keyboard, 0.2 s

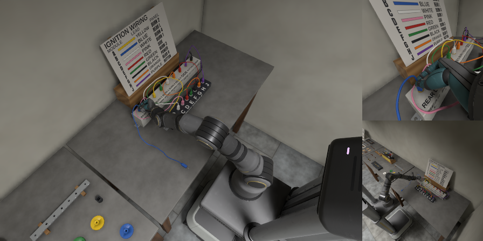R -201 900 633, -80 58 17, 23 4 97, 0, tips 13 33 105, 16 46 106, 5 38 53. Base. Camera 1873, 1 85 52, 100 -1 0

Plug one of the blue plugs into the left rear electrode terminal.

> middle 0 -1 2
